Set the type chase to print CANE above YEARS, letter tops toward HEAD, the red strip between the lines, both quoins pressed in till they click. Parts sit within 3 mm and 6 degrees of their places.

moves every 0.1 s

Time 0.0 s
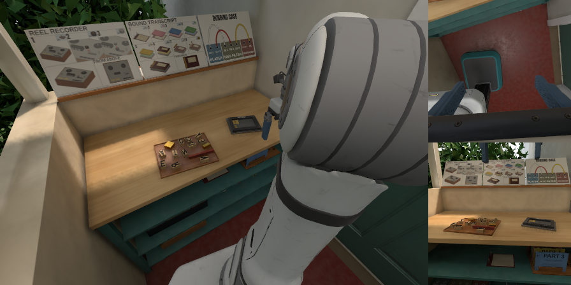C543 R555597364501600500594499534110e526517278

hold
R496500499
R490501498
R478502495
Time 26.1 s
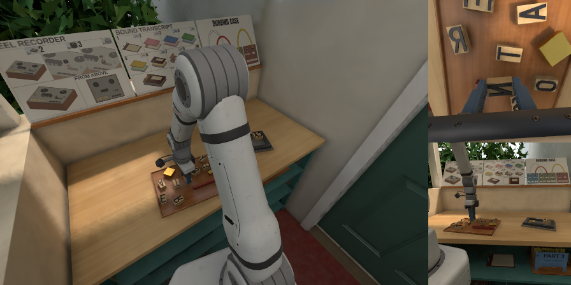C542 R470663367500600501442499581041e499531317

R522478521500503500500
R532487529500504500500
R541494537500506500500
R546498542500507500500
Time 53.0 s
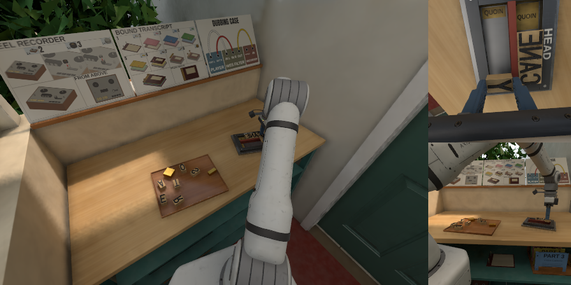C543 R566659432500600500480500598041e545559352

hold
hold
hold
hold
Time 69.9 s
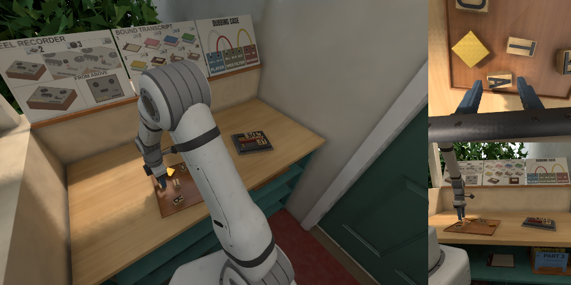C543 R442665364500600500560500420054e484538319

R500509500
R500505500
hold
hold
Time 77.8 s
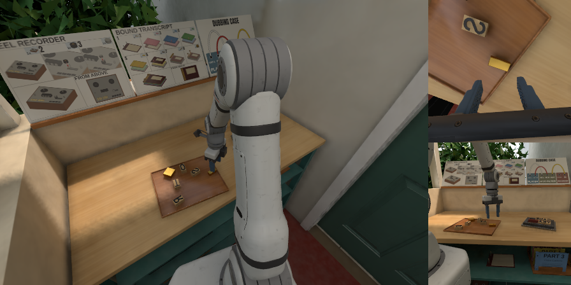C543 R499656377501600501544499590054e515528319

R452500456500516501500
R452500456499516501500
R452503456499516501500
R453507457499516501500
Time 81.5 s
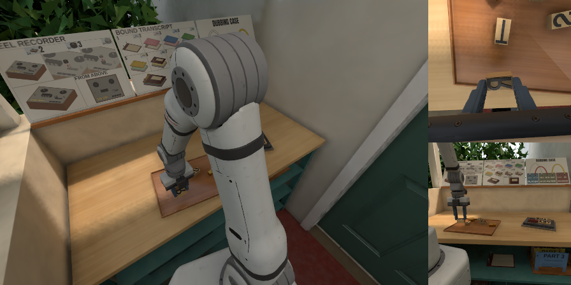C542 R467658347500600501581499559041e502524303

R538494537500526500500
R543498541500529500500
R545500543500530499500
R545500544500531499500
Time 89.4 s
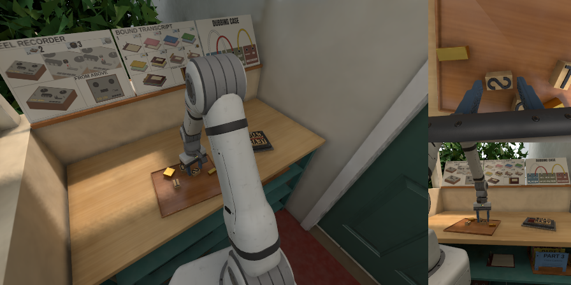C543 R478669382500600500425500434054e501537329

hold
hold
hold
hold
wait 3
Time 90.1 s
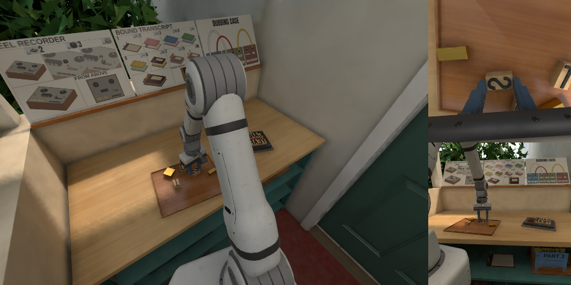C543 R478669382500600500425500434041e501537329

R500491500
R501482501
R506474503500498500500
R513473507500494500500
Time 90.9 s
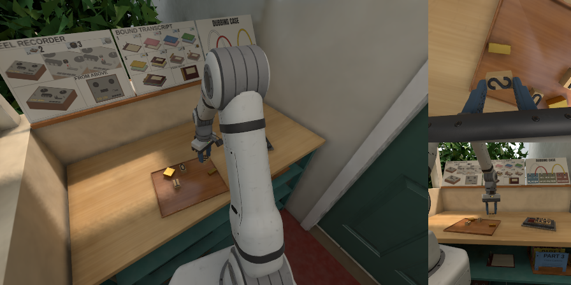C542 R492655392499600500443500418041e510533326

R551500534500477499500
R552501534501477499500
R552501535501476500500
R552500535501476500500
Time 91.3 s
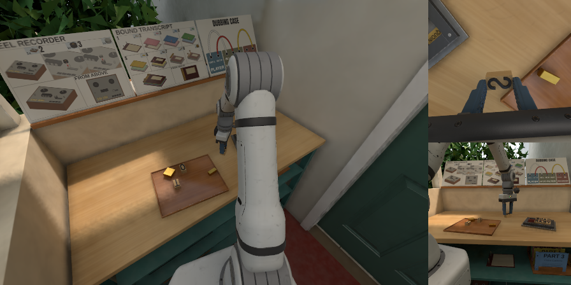C543 R512655405499600500470500405041e520538335

R551502534500476499500
R550504533500477499500
R546507531501479500500
R540508527501482500500
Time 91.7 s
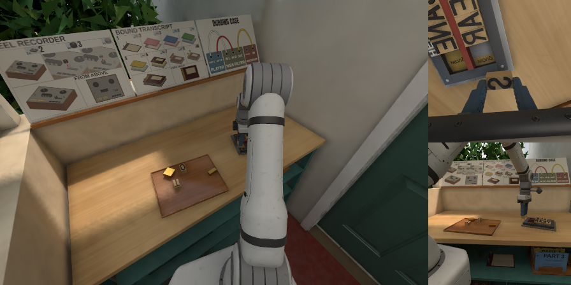C543 R536657421499600500508500400041e530546344

R528507519501487499500
R516506511501492499500
R507503504
R502500501500499500500
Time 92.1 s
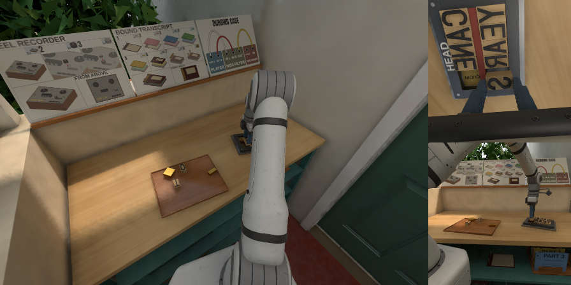C543 R544660427500600500521500402041e534551349

R500499500
hold
R500500500
R500504500
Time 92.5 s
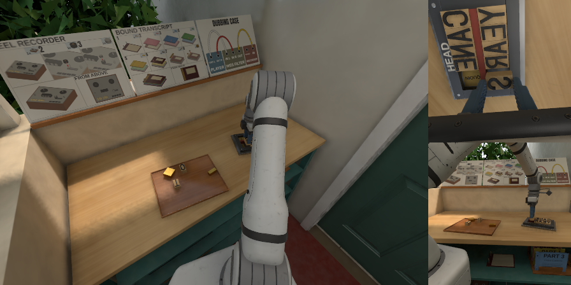C543 R544659427500600500521500402041e534552349

R500507500500500499500
R500508500
R499506500
R500503501
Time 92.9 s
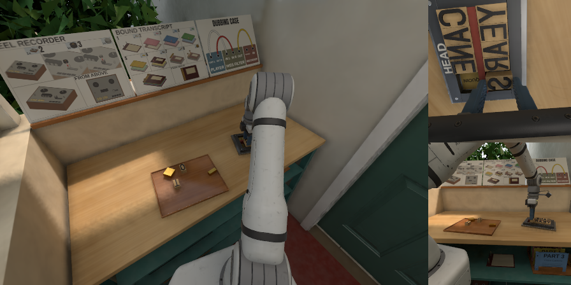C543 R544663427501600500522500402041e534553350

R500502503
R500503502
R500506501
R501507500
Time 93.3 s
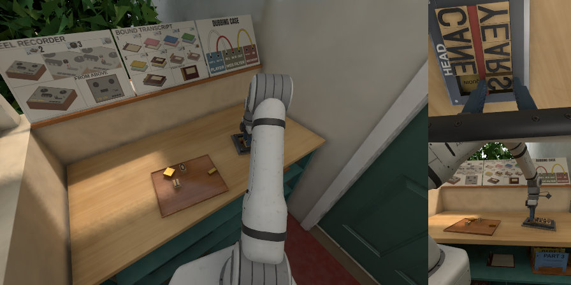C542 R544665428501600500521500402041e534554351

R502507500
R502505500
R501503500
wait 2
R500501500500500500510
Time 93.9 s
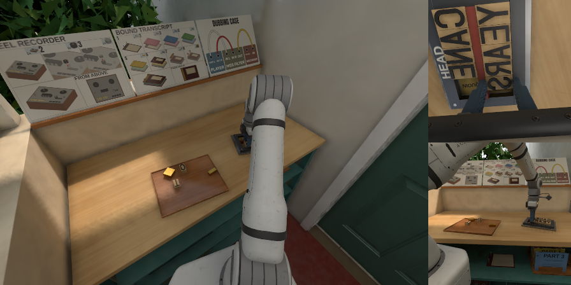C542 R545666428500600500522500402041e534555352

R500501500500500500504
hold
R500501500
hold
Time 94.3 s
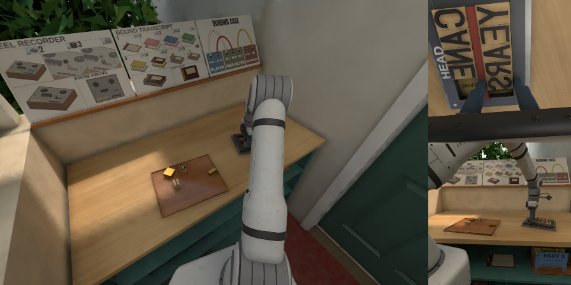C542 R545666428500600501521501402045e535555352

hold
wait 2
R500492500
R499482499
R494477497
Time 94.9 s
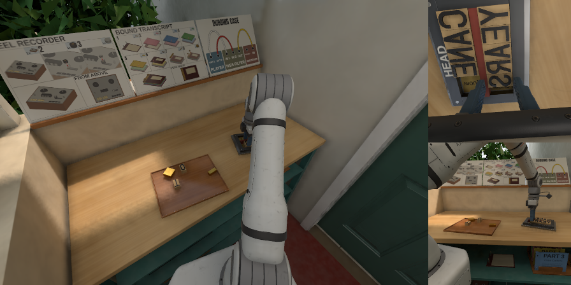C543 R545663428500600501521500402045e534553350

R487479493500502500509
R474486487500504500500
R462492482500506500500
R452497477500508500500
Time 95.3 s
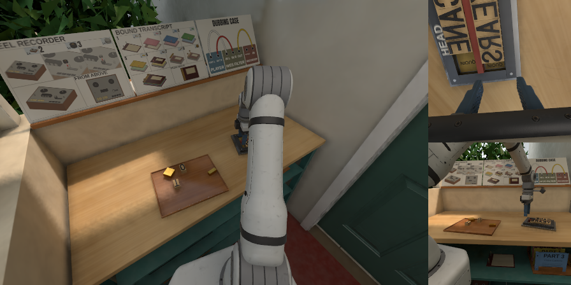C543 R534657423501600501516501401054e529547345

R446499474499509500500
R444500472499509500500
R443499472500509500500
R444499473500509501500
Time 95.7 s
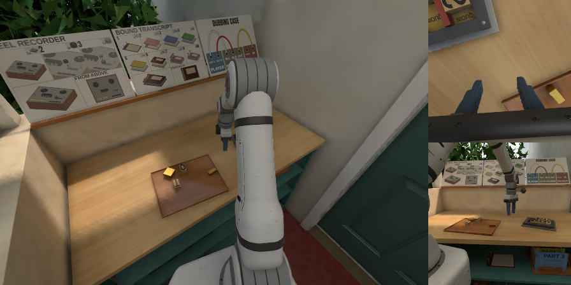C543 R510656411501600501503501400054e517541338

R444500473500509501500
R444500473500509501500
R443500472499509501500
R443499472499509501500
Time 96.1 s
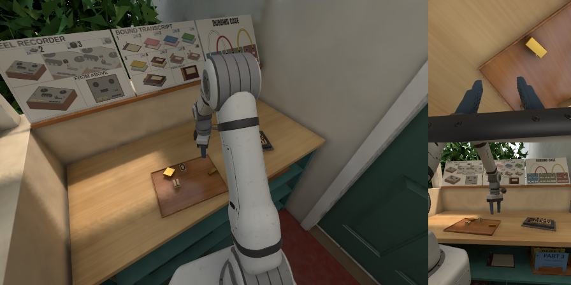C543 R486656399501600501489501401054e507537331

R444500473500509500500
R444503473500509500500
R444506473500508501500
R449510475499508501500
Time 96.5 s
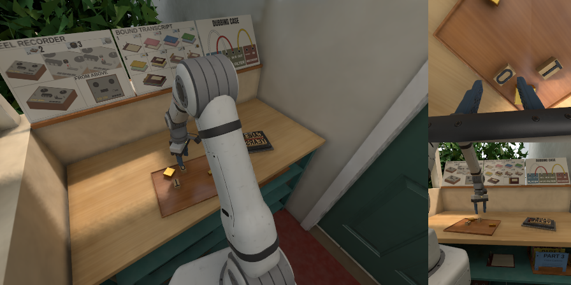C543 R462658387501600501476501403054e495537326

R457513479499507501500
R470512486500505501500
R482508491
R492504495500501500500
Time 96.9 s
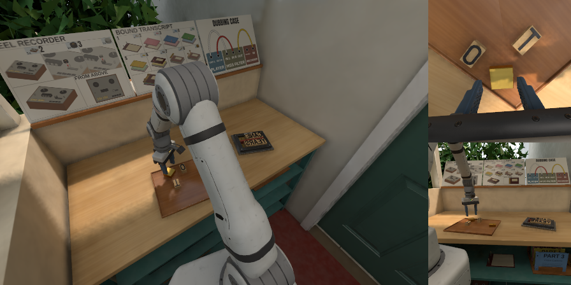C543 R449662381500600501469501405054e487540325

R497501499
hold
hold
hold
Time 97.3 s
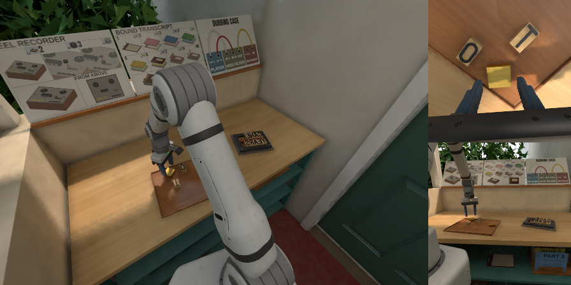C543 R447663380500600500468501405054e487540325

hold
R500504500500501500500
R500508501
R500511501500501500500
R500512500
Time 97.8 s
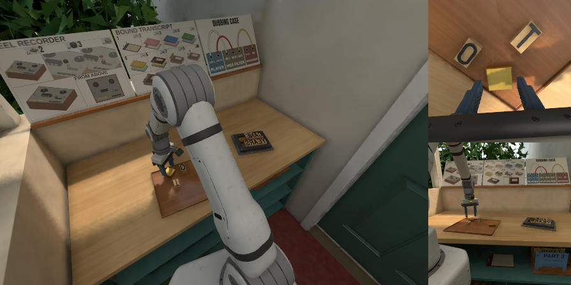C543 R447665381500600500467501405054e486542327

R501509499
R500505500
hold
hold
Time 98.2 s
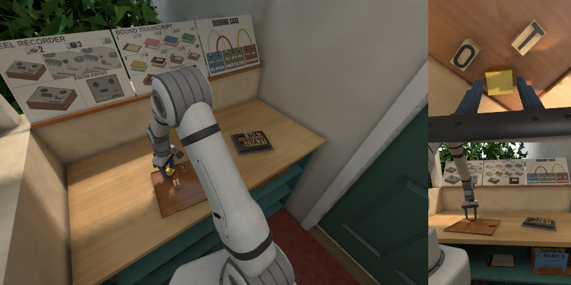C543 R447668381500600500467501406054e485543328

R500500500500500500481
hold
hold
hold
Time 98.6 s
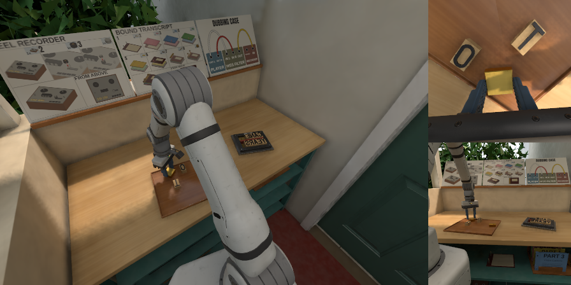C543 R447668381500600500467501406042e485543328

hold
hold
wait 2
R500491500
R501482500
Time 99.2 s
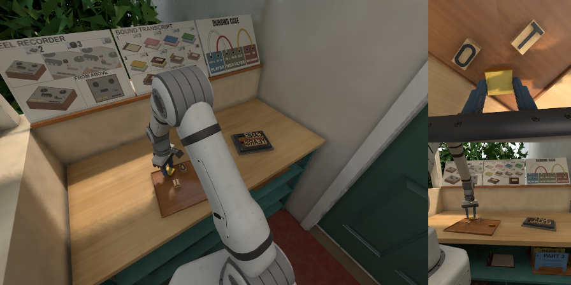C543 R447666381500600500467501406041e485543327

R506474503500499501500
R513472508500498500500
R525478516500496500500
R535486523500494500500
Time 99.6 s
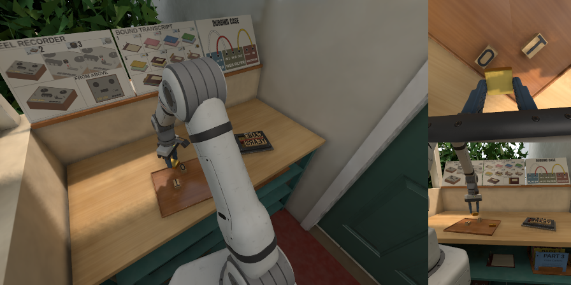C542 R455656386500600500471500404041e491538325

R545493529500492500500
R551498533500491500500
R553500535500491499500
R553500535500491499500
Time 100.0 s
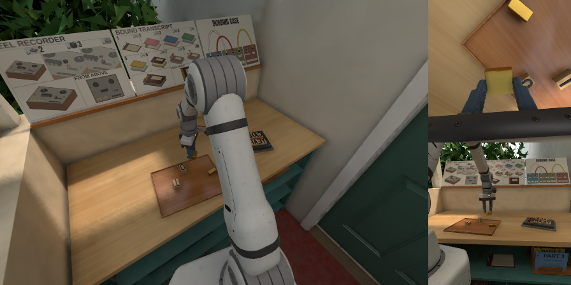C543 R476655400500600500484500401041e501539331

R553500535501491500500
R553500534501491500500
R553499534501491499500
R553500535500491499500
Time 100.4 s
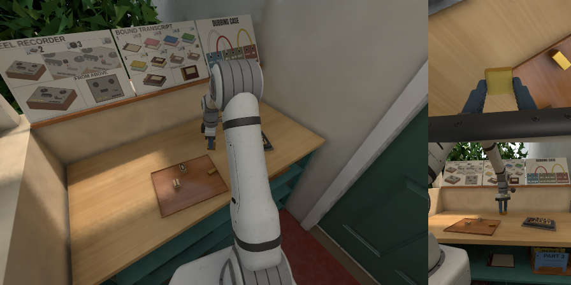C543 R499655415500600500498500400041e511542339

R553500535500491500500
R554500535501491500500
R553501534501490499500
R552504533500491499500
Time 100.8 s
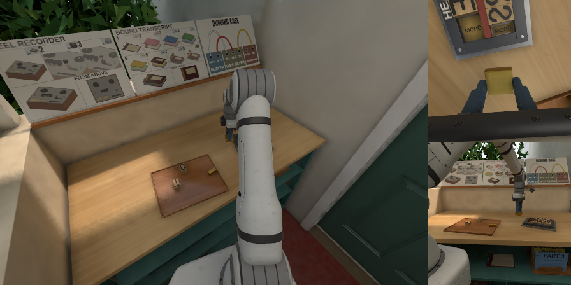C542 R519656428500600500510500401041e522550348

R547507531500492500500
R541508527501493500500
R529506518501495500500
R517505511501497499500
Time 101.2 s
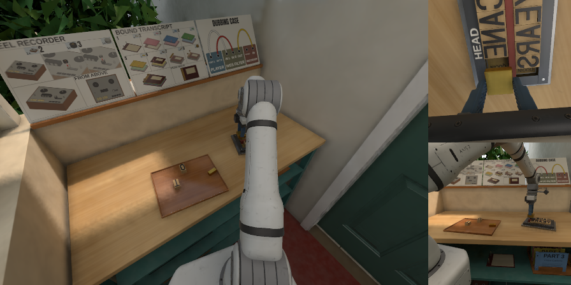C543 R537659439499600500520500402041e531560356

R507502505
hold
R500499500
hold
hold
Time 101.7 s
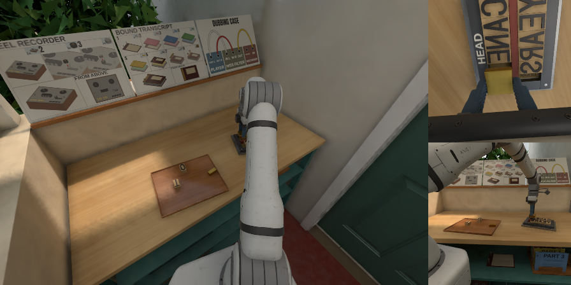C543 R539660441501600501521501402041e531561357

R500502500
R501505500
R501507500
R501506499
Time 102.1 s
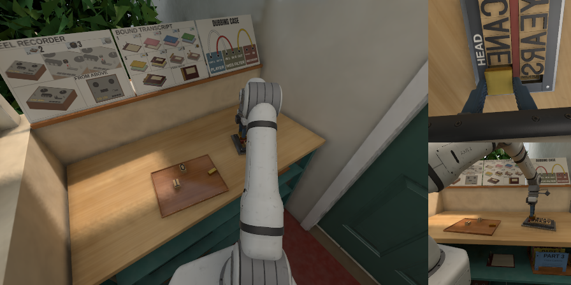C543 R539662441500600501521501402041e532562357

R502503498
R503501497
R502503498
R501505499
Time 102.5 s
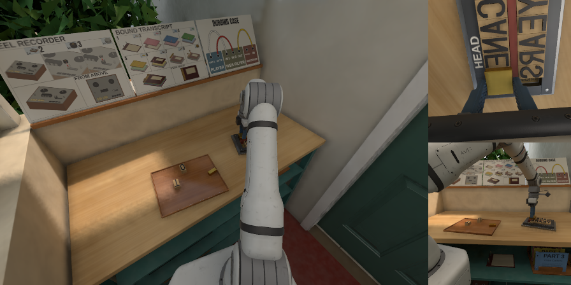C543 R540663440500600501521501402041e532562357

R500508500
R499508500
R499505500
hold
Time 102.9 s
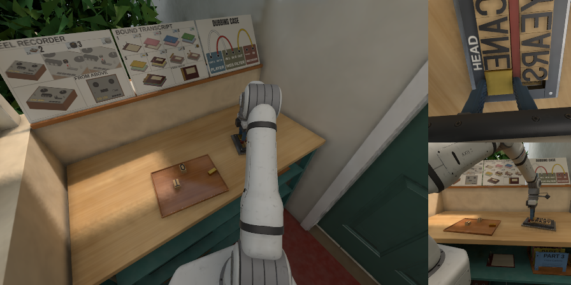C543 R540666440500600501521501402041e532564358

hold
R500500500500500500510
R500500500500500500504
hold
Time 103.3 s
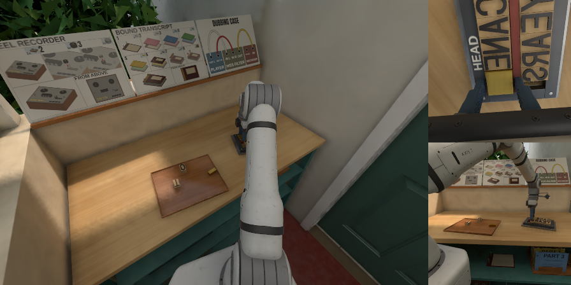C543 R540666441500600501521501402050e532564358

hold
R501501498
hold
hold
